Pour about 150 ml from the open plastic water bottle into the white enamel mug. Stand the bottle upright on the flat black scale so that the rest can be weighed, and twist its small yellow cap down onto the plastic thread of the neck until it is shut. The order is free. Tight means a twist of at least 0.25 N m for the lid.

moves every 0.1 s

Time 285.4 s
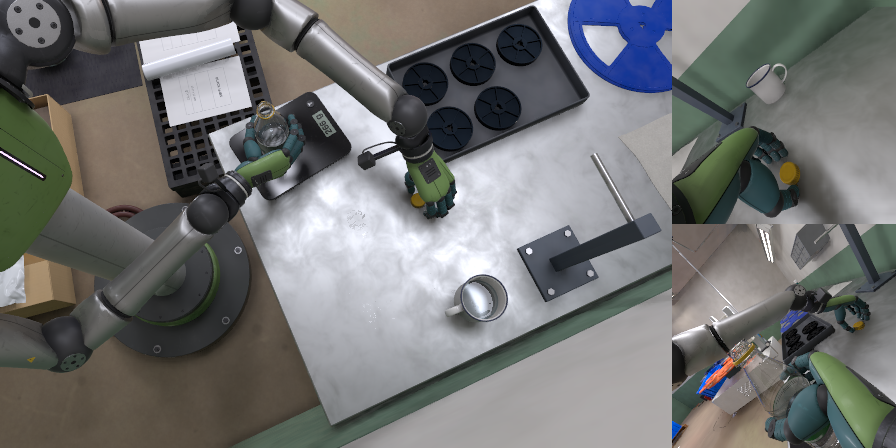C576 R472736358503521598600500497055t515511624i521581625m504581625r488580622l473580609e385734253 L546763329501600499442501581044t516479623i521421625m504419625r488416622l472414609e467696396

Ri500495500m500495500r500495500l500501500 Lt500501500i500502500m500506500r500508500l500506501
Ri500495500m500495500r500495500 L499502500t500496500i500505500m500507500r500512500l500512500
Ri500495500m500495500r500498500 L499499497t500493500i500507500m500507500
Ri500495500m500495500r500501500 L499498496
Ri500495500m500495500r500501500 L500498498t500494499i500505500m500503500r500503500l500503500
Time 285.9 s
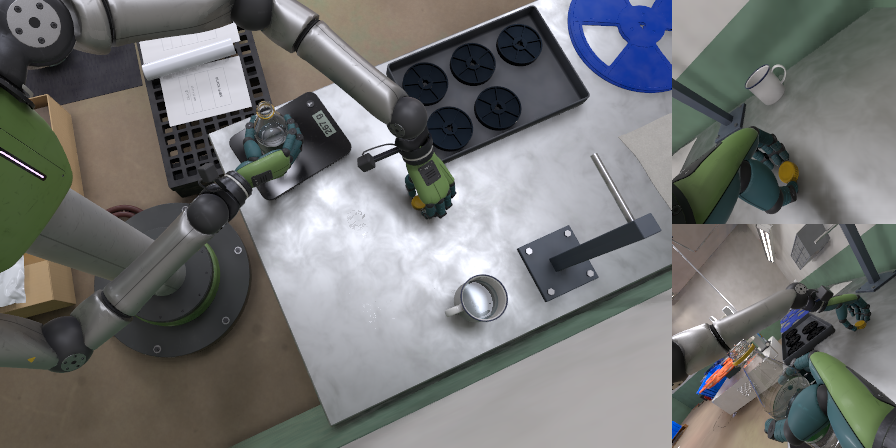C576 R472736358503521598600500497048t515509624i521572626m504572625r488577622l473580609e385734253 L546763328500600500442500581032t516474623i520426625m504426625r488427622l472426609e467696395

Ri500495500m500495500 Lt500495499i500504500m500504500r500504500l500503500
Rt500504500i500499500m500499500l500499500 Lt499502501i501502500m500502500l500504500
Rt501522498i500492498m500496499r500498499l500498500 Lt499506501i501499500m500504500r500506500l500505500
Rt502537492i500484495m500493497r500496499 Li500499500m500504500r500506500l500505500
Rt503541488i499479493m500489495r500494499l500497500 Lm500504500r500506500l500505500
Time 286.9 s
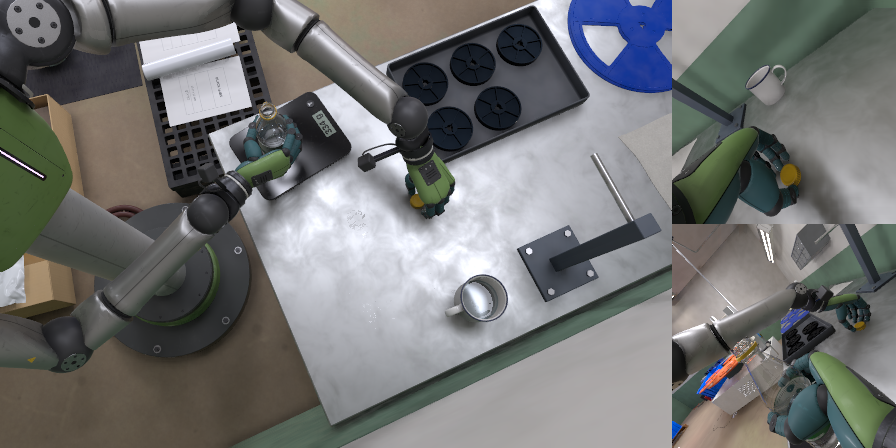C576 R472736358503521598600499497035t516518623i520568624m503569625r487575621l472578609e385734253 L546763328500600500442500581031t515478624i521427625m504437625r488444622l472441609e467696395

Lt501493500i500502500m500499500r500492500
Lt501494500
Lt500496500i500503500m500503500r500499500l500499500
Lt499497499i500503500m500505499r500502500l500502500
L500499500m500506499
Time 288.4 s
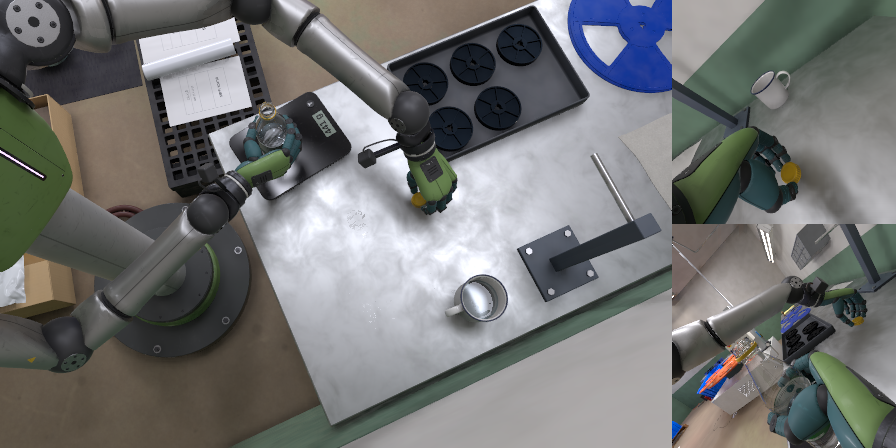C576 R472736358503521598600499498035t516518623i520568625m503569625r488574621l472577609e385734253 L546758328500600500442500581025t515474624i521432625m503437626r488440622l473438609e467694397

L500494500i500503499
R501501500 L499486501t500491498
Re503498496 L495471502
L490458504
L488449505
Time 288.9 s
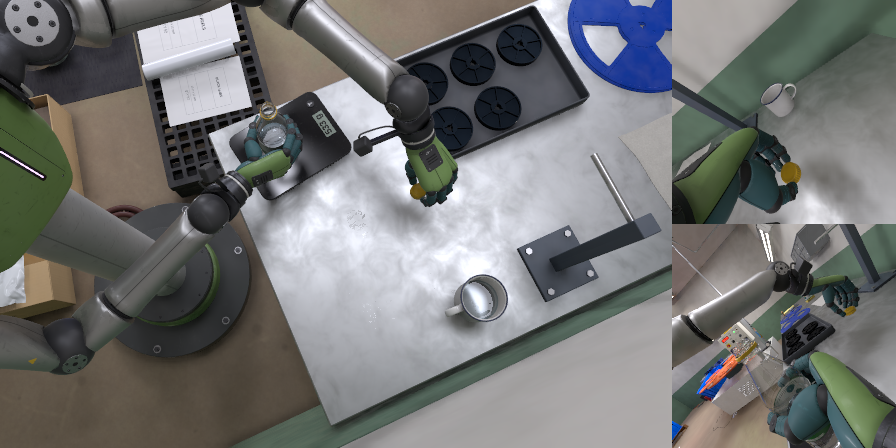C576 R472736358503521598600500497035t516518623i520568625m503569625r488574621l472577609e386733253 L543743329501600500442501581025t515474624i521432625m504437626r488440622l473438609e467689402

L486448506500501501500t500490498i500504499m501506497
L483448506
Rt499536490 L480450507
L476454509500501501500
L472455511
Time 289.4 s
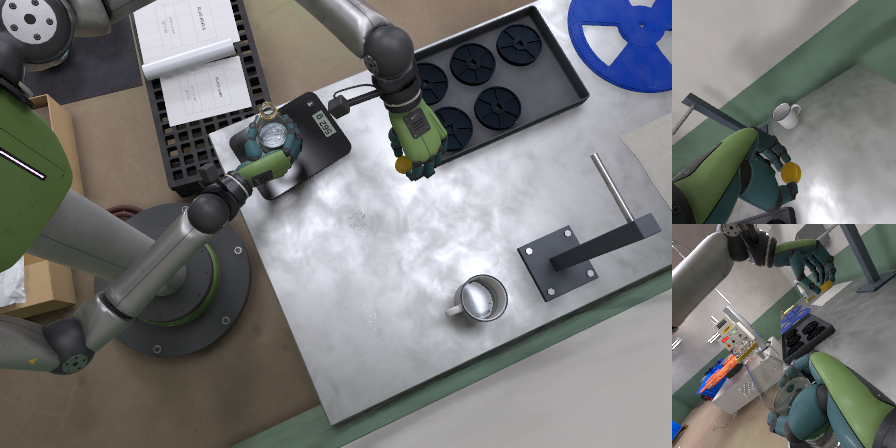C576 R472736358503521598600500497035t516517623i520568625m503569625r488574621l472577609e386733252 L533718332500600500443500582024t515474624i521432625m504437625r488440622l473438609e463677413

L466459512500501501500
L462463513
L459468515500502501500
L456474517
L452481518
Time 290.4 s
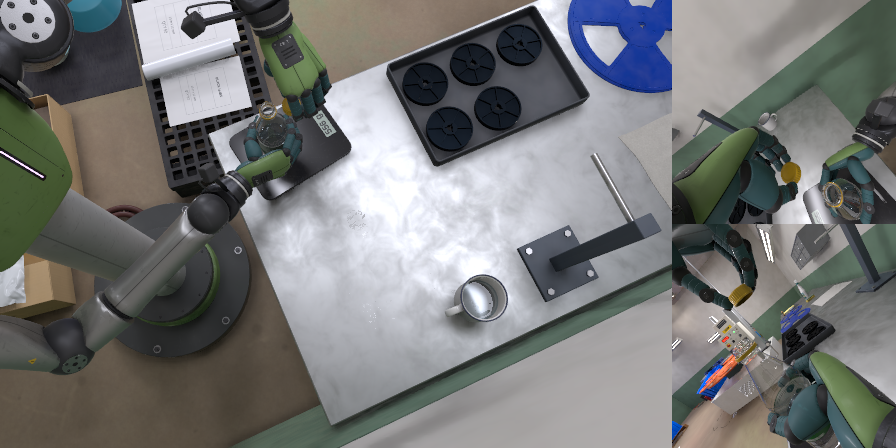C576 R472736358503521598600500497035t515517623i520568625m504569625r488574621l473577609e386733252 L482696350501600501447500585024t515474624i521432625m504437625r488440622l473438609e424641439

L466510513
L476513509
L484512505
L490509503
L495505502500500501500
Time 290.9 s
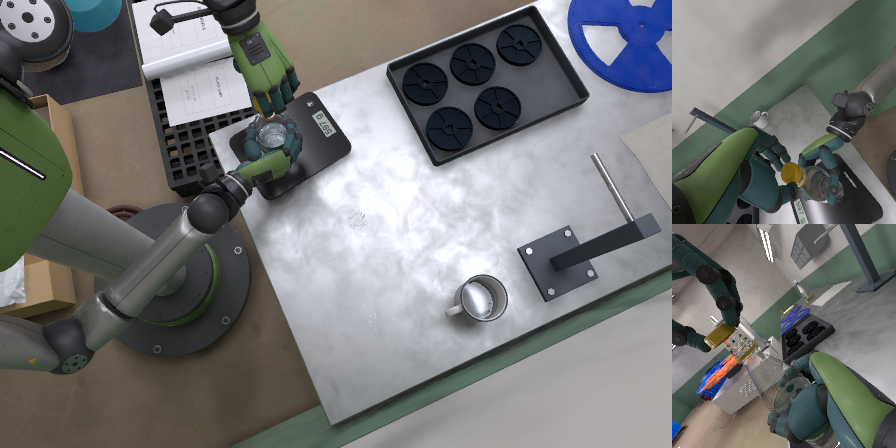C576 R472736358503521598600500497035t515517623i520567625m504568625r488574621l473577609e386733253 L472702354500600500448500585024t515474624i521432625m504437625r488440622l473438609e411633440

hold
hold
hold
hold
L507503501497500504500
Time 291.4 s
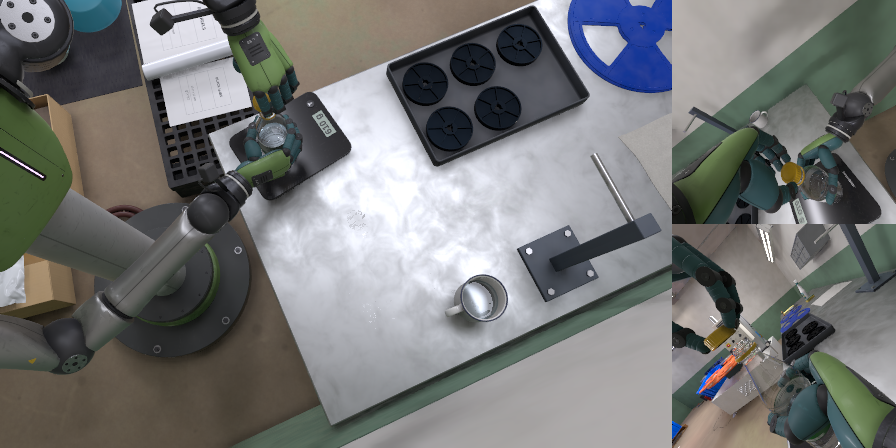C576 R472736358503521598600500497035t515517623i520567625m504569625r488574621l473577609e386733253 L472702354499600500448500585024t515474624i521432625m504437625r488440622l473438609e411633440

L511505502495500509500
R500502500 L509506502495500509500
L504505501495500507500
L501504501497500504500
L501504500
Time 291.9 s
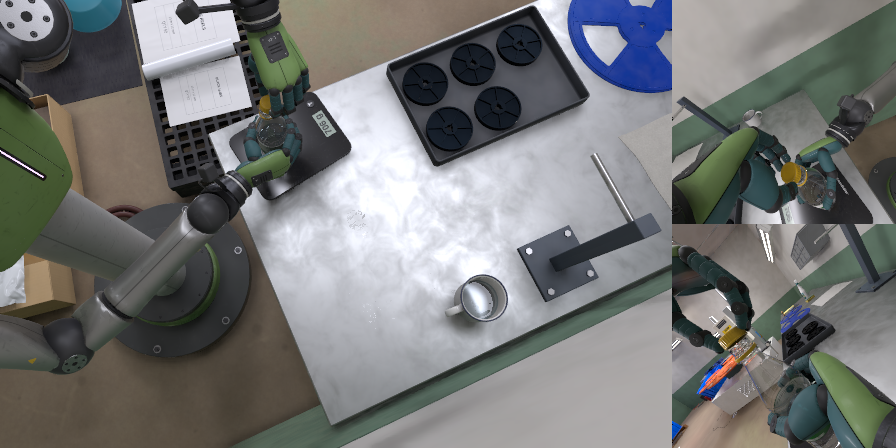C576 R472736358503521598600500497035t515517623i520567625m504568625r488574621l473577609e386734253 L475705354487599492448500585024t515474624i521432625m504437625r488440622l473438609e416637440

L499503499
L498502499
L498501499501500499500
L497501498502500497500
L497501498504500493500
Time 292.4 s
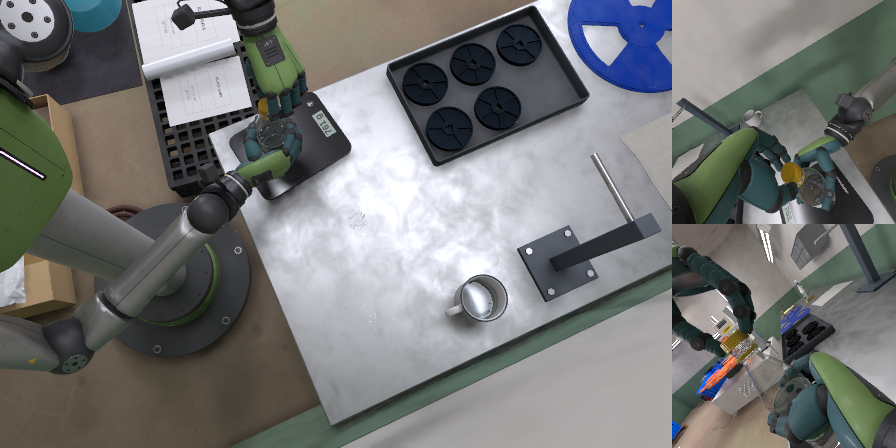C576 R472736358503521598600500497035t515517623i520567625m504568625r488574621l473577609e386734253 L474706354489599493448500585024t515474624i521433625m504437625r488440622l473438609e416637440

L498502499505500491500
L499503499504500493500
L500503500503500495500
L500502500
L500503500
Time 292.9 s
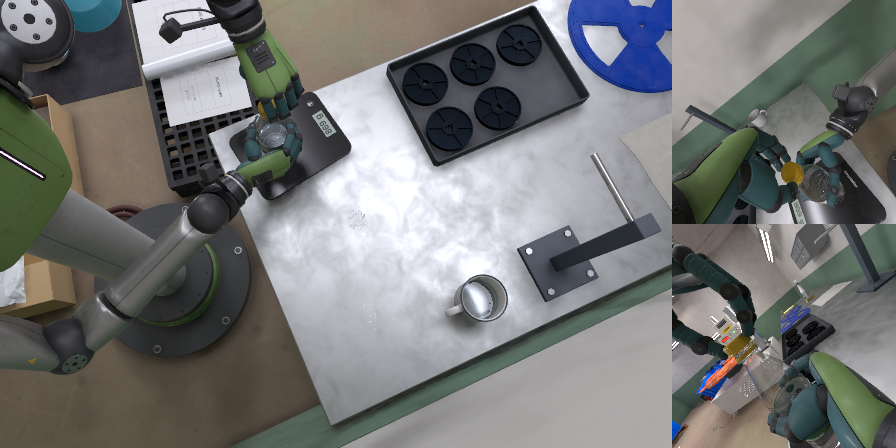C576 R472736358503521598600500497035t515517623i520567625m504568625r488574621l473577609e386733253 L473707353500600500448500585024t515474624i521432625m504438625r488440622l473438609e415634439

hold
hold
Lt499489498i499503500
hold
L501502501500502500500t499486496i499505499m500506498
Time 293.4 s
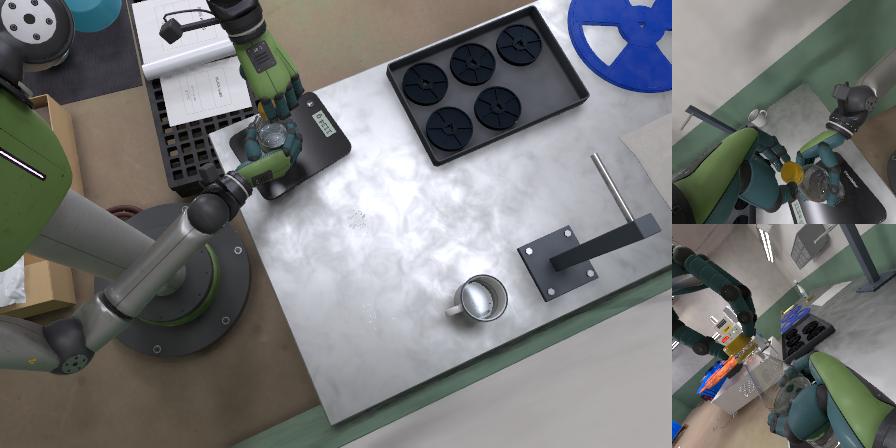C576 R472736358503521598600500497035t515517623i520567625m504569625r488574621l473577609e386733252 L473707353500600500448500585024t515474624i521432625m504438625r488440622l473438609e415634439

L501502500500515500500t501477493i499510497m500509497e505522505
L500502499501529500500t502470489i499514496m501511496e512534505
L500502499500538500500i500515496e522530501
L500502499500543501500t501470489i500516496m501512496r500501500l500501500
L500502499500546501500
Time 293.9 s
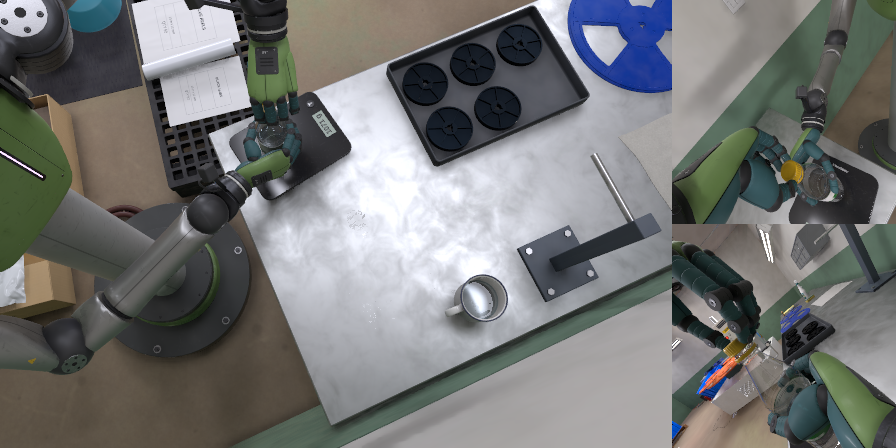C576 R472736358503521598600500497035t515517623i520567625m504568625r488574621l473577609e386734253 L473707353500600500507500600022t516472624i521432625m504438625r488440622l473439609e423646440

L500502499500547500500i499516495m500512495
L500502500500547500500
L500502500501547501500
L501502500501547501500
L500502500501549500500
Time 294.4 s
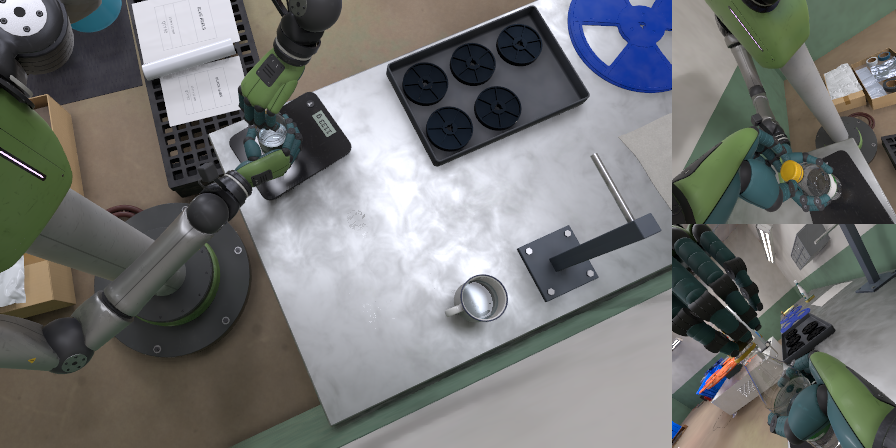C576 R472736359503521598600500497035t515517623i520567625m504568625r488574621l473577609e386734253 L473707353500600499576500565021t516472624i521432625m503438625r488440622l473439609e444657431

L500502500501548500500
L500502500501548501500e534514473
L501502500501543501500t500471489
L501501500501534500500
L501501500501527500500
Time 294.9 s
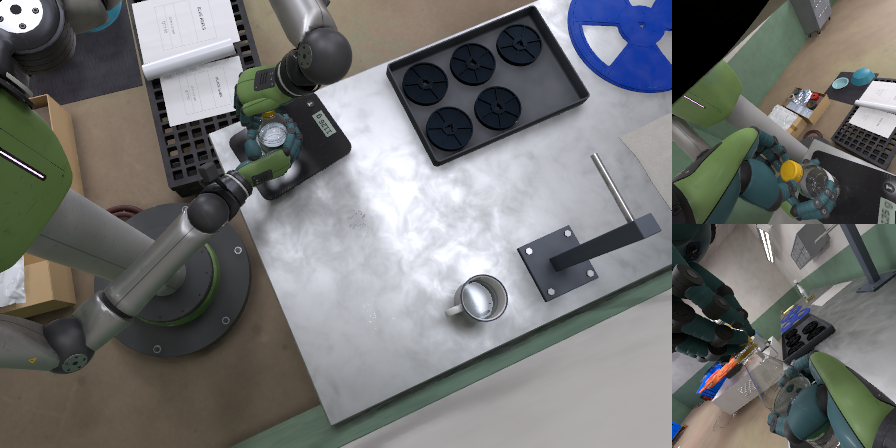C576 R472736359503521598600500497035t515517623i520568625m504569625r488574621l473577609e386734253 L473707353500600500600500492022t515471624i521432625m503438625r488440622l473439609e459664419

L500501501501525500500e512499488
L501501501500525500500e511486489
L501501501500526500500e510477490
L501501501501526499500e510474489
Rt498536490i500480494m501486494r500494499 L501501501501525499500e508477490
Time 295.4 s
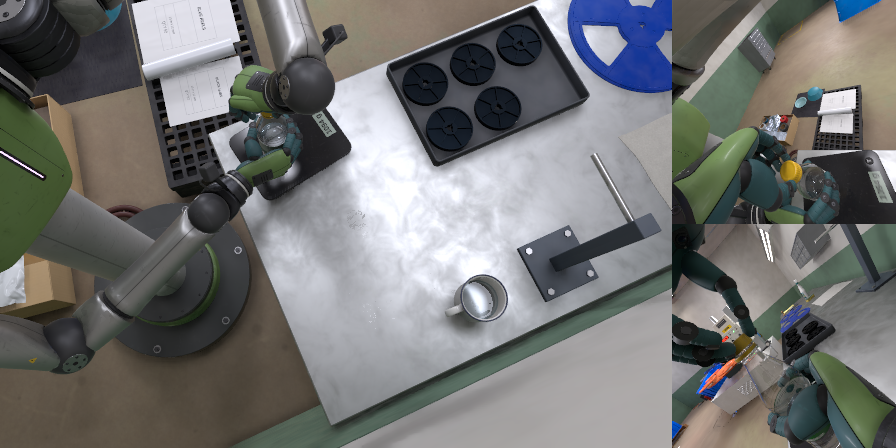C576 R472736359502521598600500497035t515517623i520568625m504569625r488574621l473577609e386733253 L473708353500600500585500447022t514471624i521432625m503438625r488440622l473439609e465656413

L501501501501517500500e505485493
L501501501
hold
hold
L502501502500498500500t501477492i499513497m501511496
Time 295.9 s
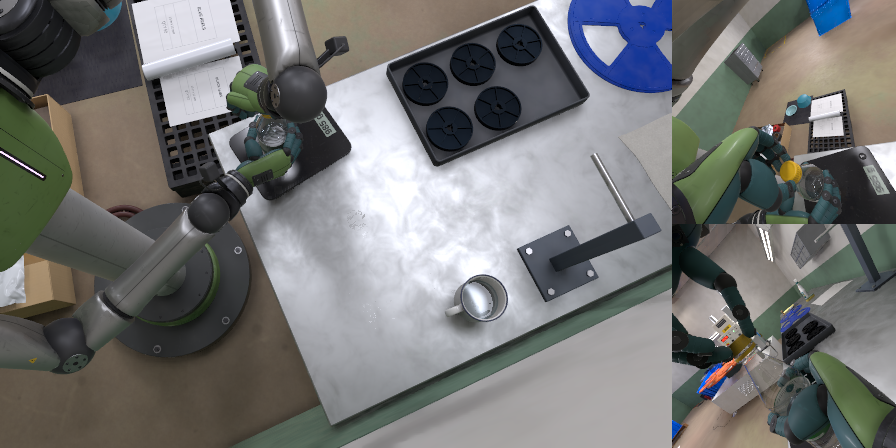C576 R472736359502521598600500498035t515517623i521568625m505569625r487574621l473577609e386733253 L473708353500600500576500435022t513471624i521432625m503437625r488440622l473439609e466653411

L502501502500496500500t500491498i500505499m501504499
L501501502500494500500t501500500i500499500m500499500
R499501498 L501501501500489499500t501501500i500499500r500498500l500498500
L501501501500473499500t501501500i500498500m500499500r500497500l500497500
L500501501500456500500t501501500i500498500m500499500r500497500l500497500
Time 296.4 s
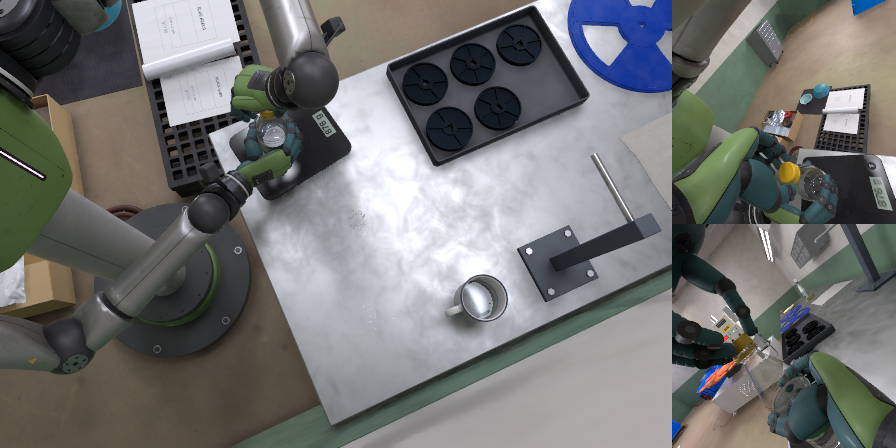C576 R472736358502521598600500498035t515517623i521568625m505568625r487574621l473577609e386733253 L473708353500600500593500463028t512475624i521430626m503433626r488438622l473437609e464654414

L500501500500448500500t501505500i500495500m500495500r500494500l500494500
L500501500500446500500t502511500i500490500m501488499r500490500l500487501
L500500499499446500500t502509500i500493500m501488499r500490500l500487500
L500500500499446500500t502504500i500498500m501494500r500490500l500490500
L500499499499446500500t501500500i500502500m501500500
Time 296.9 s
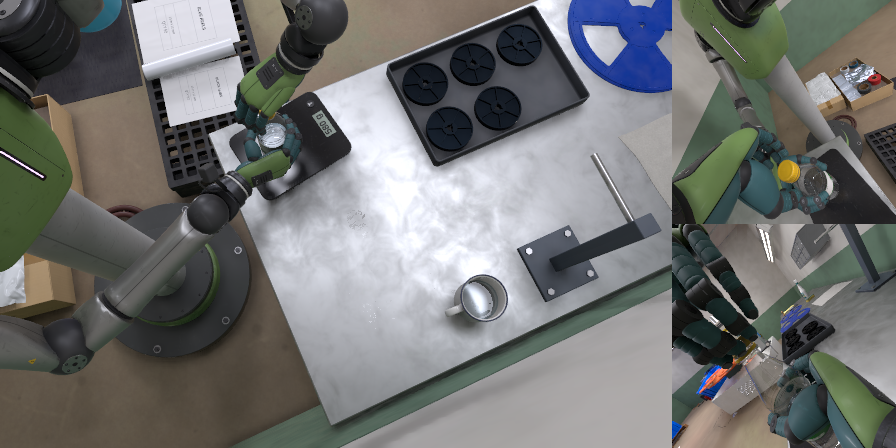C576 R472736358502521598600500497035t515517623i521567625m505568625r487574621l473577609e386733252 L473708353500600501587500550048t515484624i521421626m504421625r488426622l473422610e448657428

L500499499499446500500m500502500e454510527
L500499499499446499500
L500500499499447499500
L500500499499447500500
L500499499499450500500e459506512
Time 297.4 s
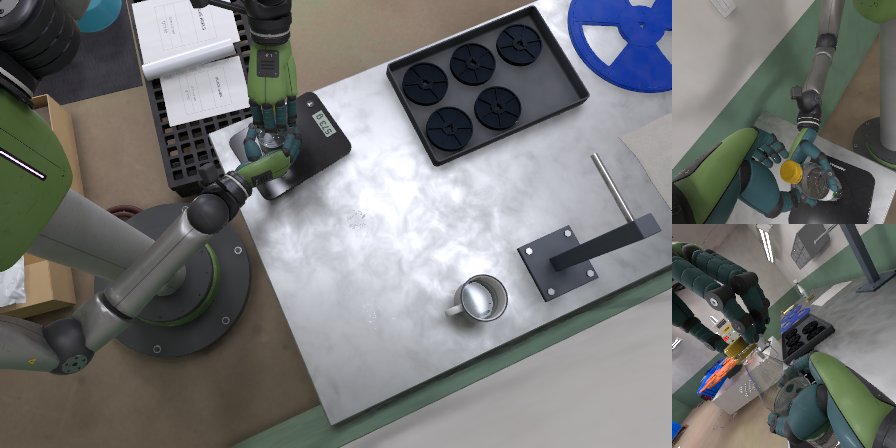C576 R472736358503521598600500497035t515517623i521567625m505568625r487574621l473577609e386733252 L473708353499600501495499600045t515483624i521423626m504423625r488423622l473420610e424662440

L500498499499469499500
L500499499499489499500
hold
hold
Lt500497500i500504500m500503500r500504500l500501500
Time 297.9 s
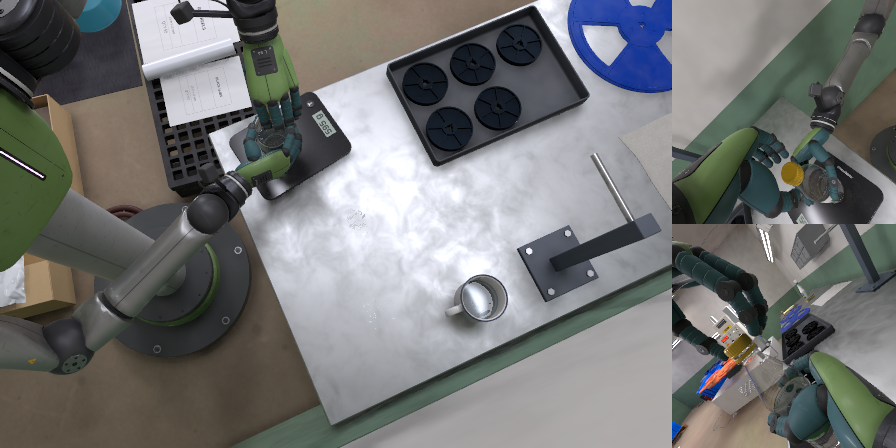C576 R472736358503521598600500497035t515517623i521567625m505568625r487574621l473577609e386734253 L473708353500600500477500597045t515483624i521423626m504423625r488423622l473420610e418663442

Lt500495500i500506500m500505500r500506500l500503500
Lt500495500i500506500m500505500
Lt500496500i500506500m500505500r500506500l500503500
Lt500496500i500506500m500505500r500506500l500503500
Lt500496500i500506500m500505500r500506500l500503500
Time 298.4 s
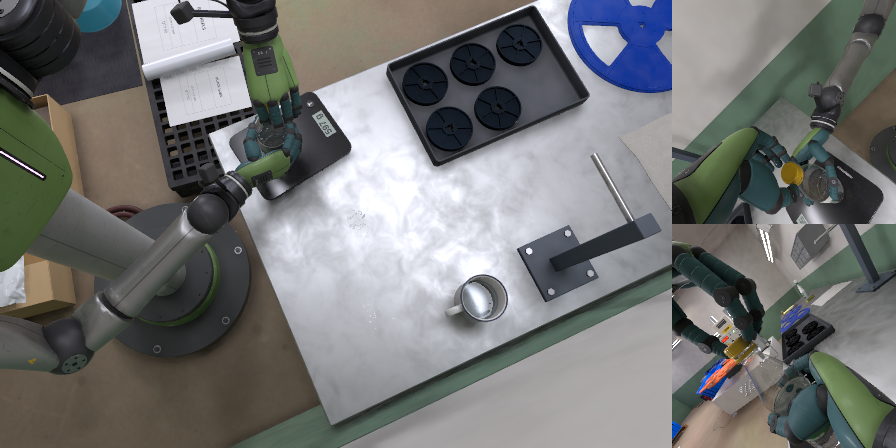C576 R472736358503521598600500497035t515517623i521567625m505568625r487574621l473577609e386734253 L473708353500600500477500597030t515477624i521433626m504431625r488433622l473425610e418663442

Lt500496500i500506500m500505500r500506500l500503500
Lt500501500i500501500m500505500r500506500l500504500
Lm500505500r500506499l500504500
Li500500499m500505500r500506499l500504500
Lm500505500r500506500l500505500
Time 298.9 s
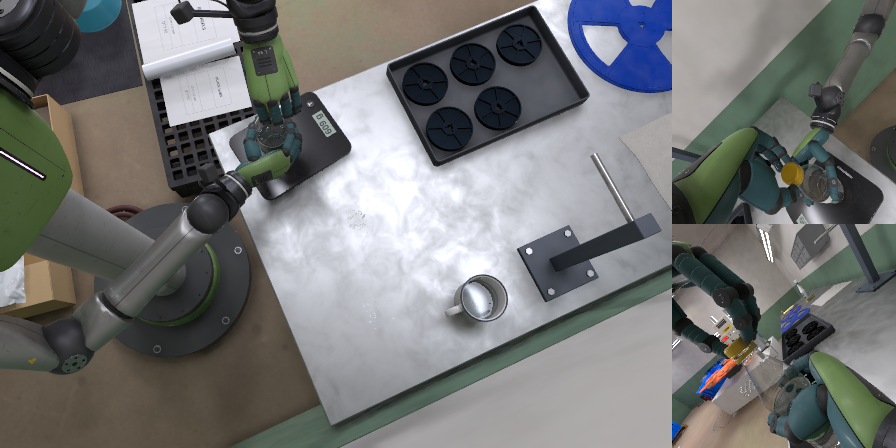C576 R472736358503521598600500497035t515517623i521567625m505568625r487574621l473577609e386734253 L473708353500600500477500597027t515478625i521433626m504438625r488441621l473430610e418663442

Lm500505500l500505500
Lt500493499i500504499m500501499r500499500l500507500
Lt501484496i500508498m500502498l500507500
Lt501481496i500509498m501503498
Lt502480495i500511497m501506498
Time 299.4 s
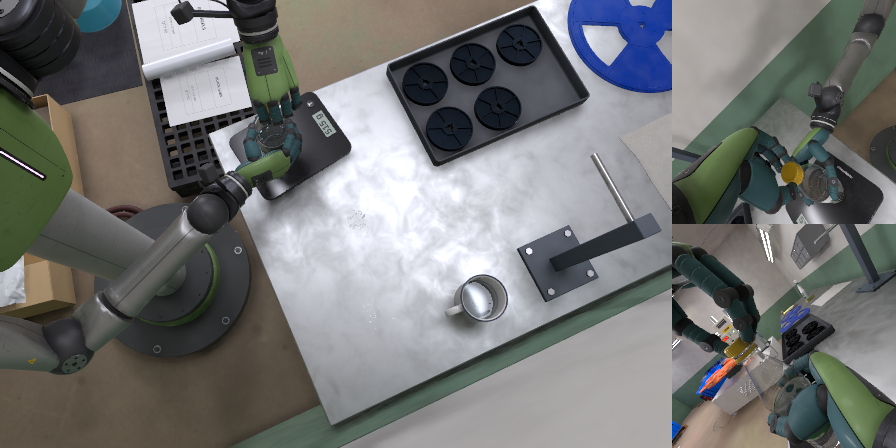C576 R472736358503521598600500497035t515517623i521567625m505568625r487574621l473577609e386734253 L473708353500600500477500597023t515475624i521434625m504440625r488442622l473440610e418663442

Rt500536490i499481495l500496500 Lt502478494i499514496m501507497
Lt503477493i499515495
Lt503476492i499517495m500509496r500502500l500501500
Lm500509497
hold
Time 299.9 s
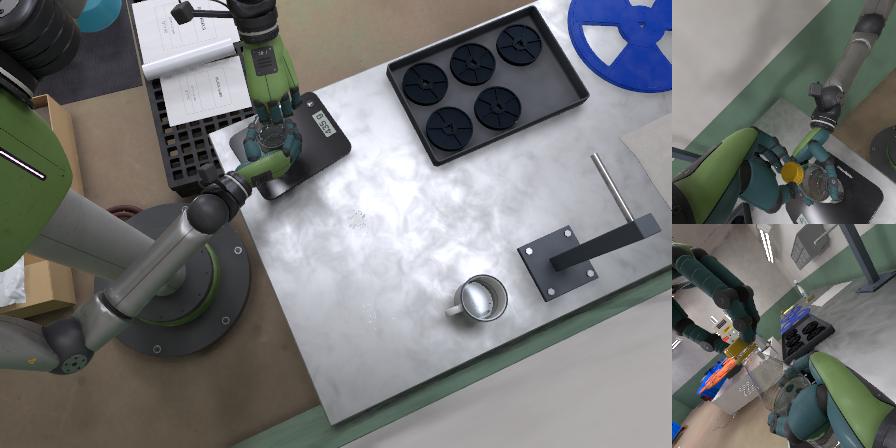C576 R472736358503521598600500497035t515517623i521567625m505568625r487574621l473577609e386734252 L473708353500600500477500597021t515474624i521434626m504440625r488444622l473441610e418663442

hold
L500500500500503500500
L500500501500521500500
L499500501500541501500
L500501500500550501500
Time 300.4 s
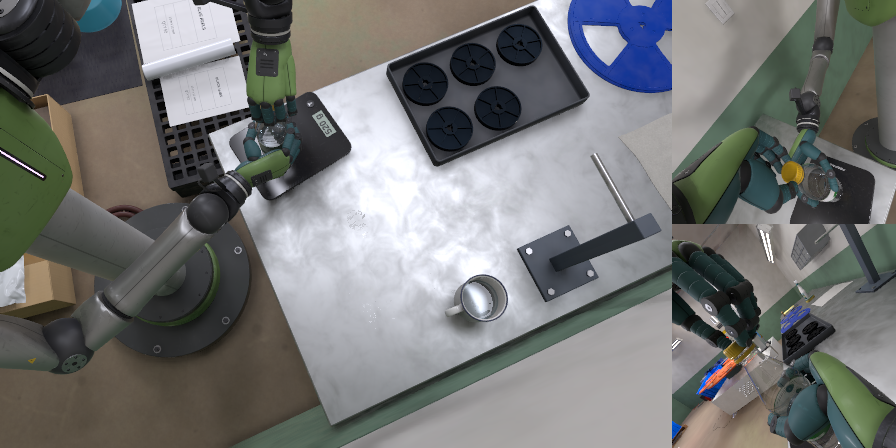C576 R472736359503521598600499497035t515517623i521567625m505568625r487574621l473578609e386734253 L473708353500600500508500600021t516474624i521434626m504441625r488444622l473442610e424662440

L500501500501551500500
L500500501501552500500
L500501502500551500500t502474492i499518494
L501501501500551500500t503471490i499520493m501509496
L501501501501551500500t502475492i499519494
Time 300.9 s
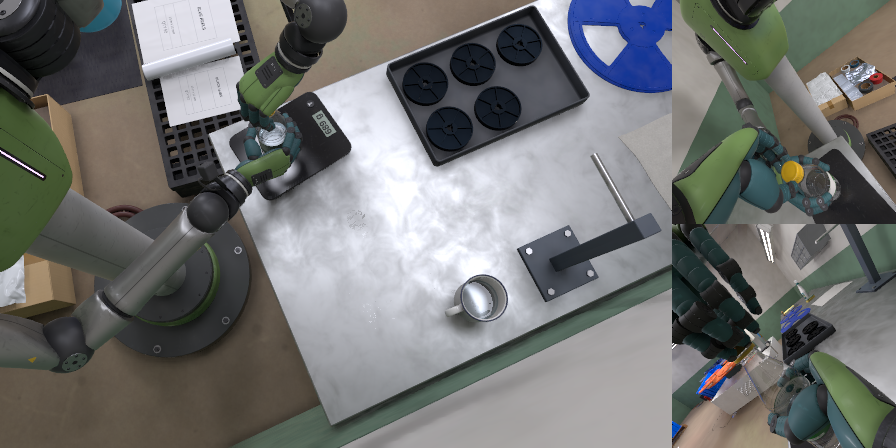C576 R472736359503521598600499497036t515517623i521568625m505568625r487574621l473578609e386734253 L473708353500600499587500550021t516473624i522434626m504441625r488444622l473442610e448657429

L501501501501551500500t502472490i499521493e535491472
L501500502501549500500t503468488i498522492m500510495e530490473
L502500502501541499500t502467486i498524491
L502501501501533499500t500468487m500508497
L501500501501529499500m501507497
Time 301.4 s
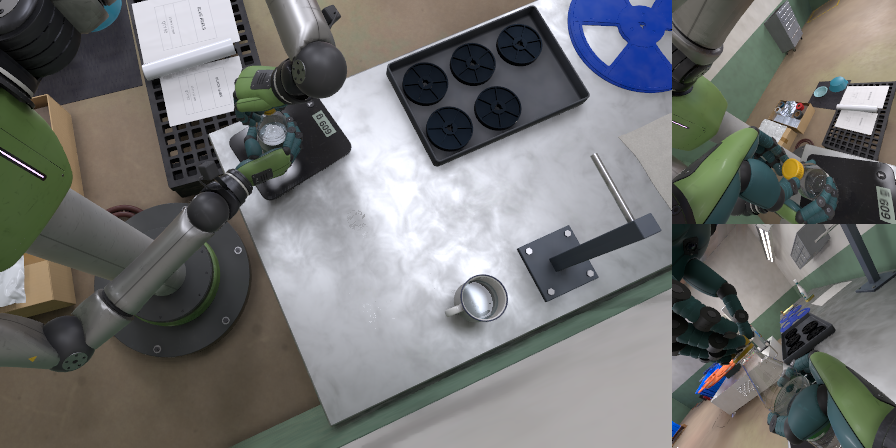C576 R472736359503522598600500497036t516517623i521568625m504568625r487573621l473577609e386734254 L473708353499600499594501465018t521471624i518432626m503444624r488444622l473442610e462654416

Ri500480494m500485494r501494499 L501500501501528499500t495470488i502527491
L502501501500528499500
L502501501500526499500t493471488i502526491m500503499e507492491
L502501502500517498500t497476490i501527489m500502499e504491495
Rt495534491i499476493r500495499l500496500 L502500501500506498500t507478490i500522492m500505499r500504500l500504500
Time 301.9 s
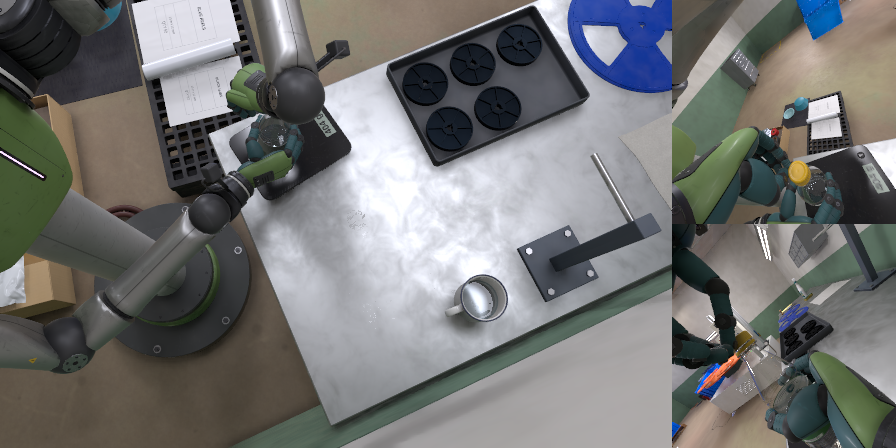C576 R473736358503522598600502497035t520519623i521571625m504568625r488571621l473575609e386733253 L473708354499600500573501432000t512453618i520444623m504446623r488444622l473442610e466652411

Lt507485493i500515495l500505500
Rt491533490i500476493r500495499l500497500 Lt506485493r500504500
L503500500t505486494m501508497
Lt503498500i500504498m500499500r499493501l498494501
Rt490533490i500478494m501485493r501495499l501497500 Lt502522505i500486501m500484501r499481502l498479502
